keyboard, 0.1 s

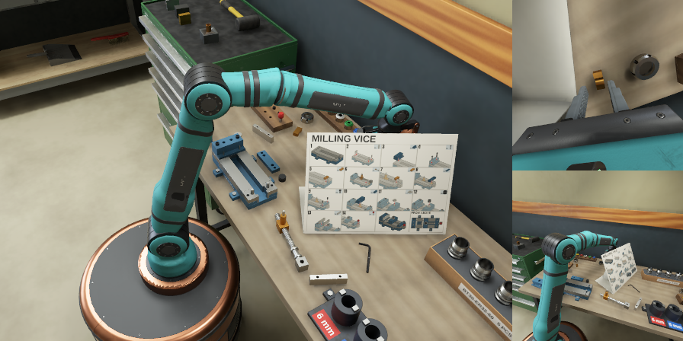R 415 962 1021, 1 100 -1, -25 1 97, 37. Camera 1842, 1 70 72, 100 -1 0

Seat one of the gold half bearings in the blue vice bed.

> f1
